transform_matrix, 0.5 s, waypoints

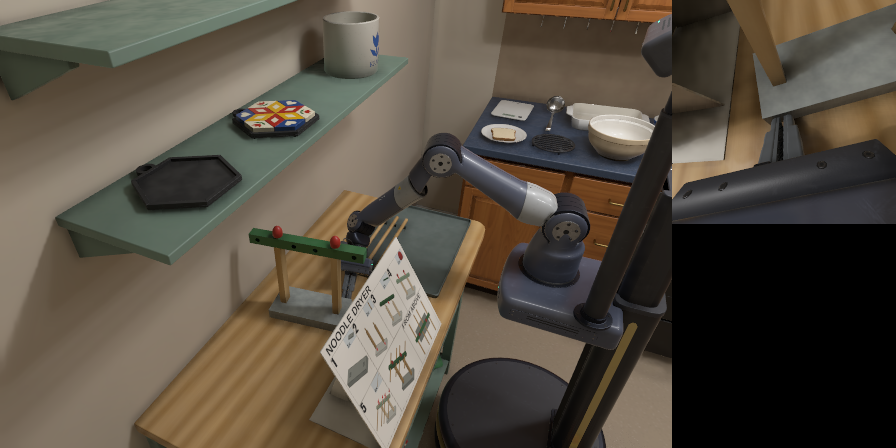R 580 256 873, -10 71 -70, 99 14 0, 4. Base. Camera 142 1182 1865, 37 -73 -58, -90 -44 -2
matrix: -0.093 0.990 -0.102 0.580 0.689 0.138 0.712 0.256 0.719 -0.004 -0.695 0.873; gripper: 0.004
base: 0.000 0.000 0.000

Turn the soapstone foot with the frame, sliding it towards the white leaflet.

matrix: -0.113 0.984 -0.135 0.569 0.651 0.176 0.738 0.299 0.751 -0.005 -0.661 0.872; gripper: 0.007
